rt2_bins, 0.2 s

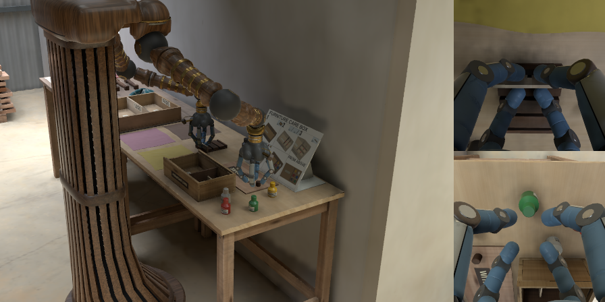R 449 -437 998, 0 0 -100, -71 71 0, 50, tips 0 -35 179, 35 0 179, 0 35 179, -35 0 179. L 604 268 893, 0 0 -100, -70 71 0, 24, tips 0 22 179, 22 0 179, 0 -22 179, -22 0 179. Base. Camera -843 -2199 2045, 50 77 -39, 84 -54 1

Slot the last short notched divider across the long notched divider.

0 128 128 128 128 128 128 189 128 128 128 128 128 128 128 128 128 128 128 128 128 128 128 128 128 127 228 128 126 128 125 128 128 127 130 128 131 128 129 128 128 128
